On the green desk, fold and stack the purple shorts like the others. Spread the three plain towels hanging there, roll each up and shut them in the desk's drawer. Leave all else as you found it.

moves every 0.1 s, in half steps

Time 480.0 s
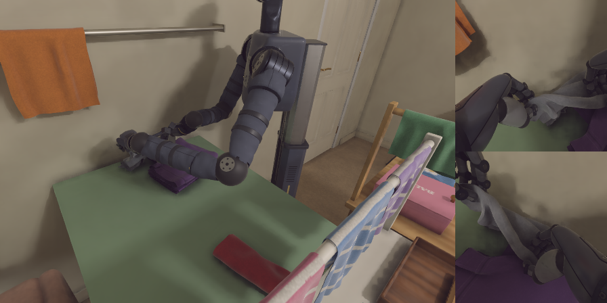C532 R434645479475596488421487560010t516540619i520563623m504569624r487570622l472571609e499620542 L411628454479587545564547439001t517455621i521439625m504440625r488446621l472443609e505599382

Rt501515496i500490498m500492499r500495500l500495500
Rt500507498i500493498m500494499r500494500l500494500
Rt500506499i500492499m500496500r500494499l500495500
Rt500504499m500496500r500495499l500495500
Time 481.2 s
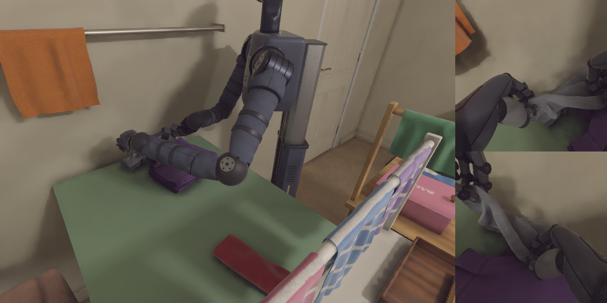C532 R435644479471595491421482559001t517544620i520560625m504560625r487557622l472558609e498619541 L411628454479587545564547439001t517455621i521439625m504440625r488446621l472443609e505599382

R505496497503500505500i500485495r500498500l500499500
Rt501516493m500493497
hold
Rm500492497l501499500
Ri499484494r500499500
Rt501517492l500499500
Rl500499500
hold
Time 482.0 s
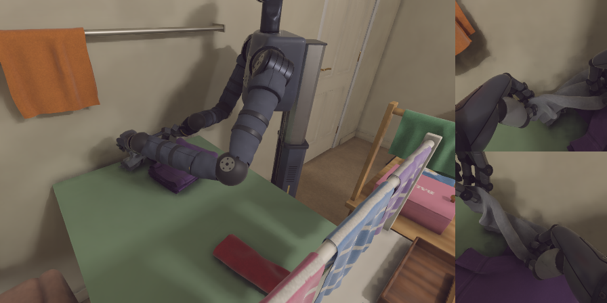C532 R435644478470595492422480559001t517544621i521560625m504560625r487554622l472556609e498619541 L411628454479587545564547439001t517455621i521439625m504440625r488446621l472443609e505599382

hold
R500496500 L502496500
R500484500m501492497e498484500 L502484500e500484498
R500468500e498466500 L500468500e500466500
R500456500e498456500 L500454502e498456500
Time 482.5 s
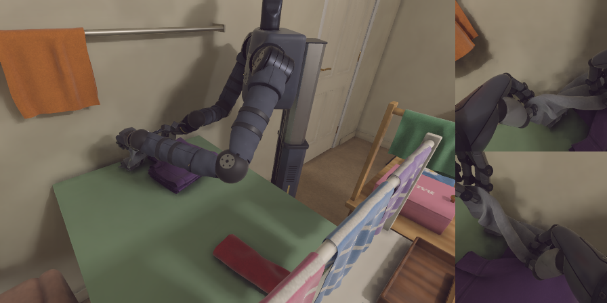C532 R435640478470595492422480559001t517544621i521560625m504560625r487554622l472556609e498616541 L411624454479587545564547439001t517455621i521439625m504440625r488446621l472443609e505595382

R502448502t501518492r500499500l500499500e498456500 L502448502e498454498
R500450502e498458500 L500450500e500456498
R500458500e500460500 L500456500e500460500
R500462500i499483494e500460498 L500462500e500462500
